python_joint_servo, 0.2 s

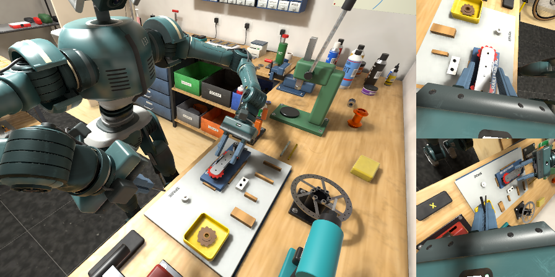R joints 93 71 -82 104 -58 80 -134, 430 -251 209, 1 57 -82, 21 80 56, 3. L joints 72 42 -82 99 -73 53 -46, 459 37 82, -2 -71 -70, -100 2 1, 46. Torso joints 445. Base. Camera 677 -404 557, -42 65 -64, 82 57 3
right.servo_j([1.622, 1.238, -1.438, 1.812, -1.008, 1.390, -2.347])
right.gripper.move(0.003)
left.servo_j([1.254, 0.738, -1.431, 1.731, -1.270, 0.923, -0.804])
left.gripper.move(0.046)
torso.move(0.445)
base.move(0.000, 0.000, 0.000)

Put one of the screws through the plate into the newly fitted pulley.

right.servo_j([1.622, 1.238, -1.438, 1.810, -1.008, 1.391, -2.348])
right.gripper.move(0.000)
left.servo_j([1.276, 0.615, -1.384, 1.499, -1.164, 1.076, -1.002])
left.gripper.move(0.040)
